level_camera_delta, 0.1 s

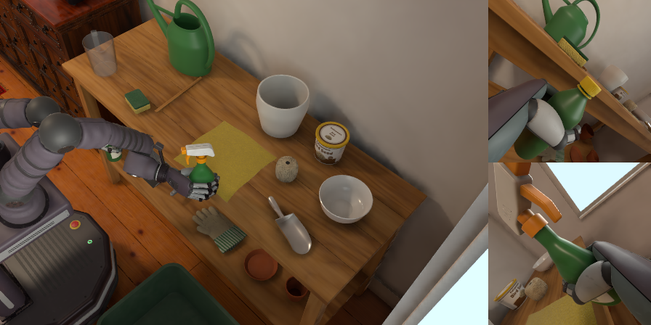R -68 1203 894, 90 23 38, 40 -3 -92, 0, tips 17 44 135, 21 59 138, 4 56 138, -13 69 136, -27 81 120. L -445 1371 1146, 85 17 -49, -50 2 -86, 6, tips 15 -25 138, 21 -49 140, 4 -42 137, -12 -46 133, -29 -67 120. Camera 2106, 2 79 62, 100 -2 0

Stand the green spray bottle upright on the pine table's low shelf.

R487524442504505498500t502519491i499489497m500499499r500498499l500496500 L500500500500500500494t502484497i499509497m500500500r500502499l501502499
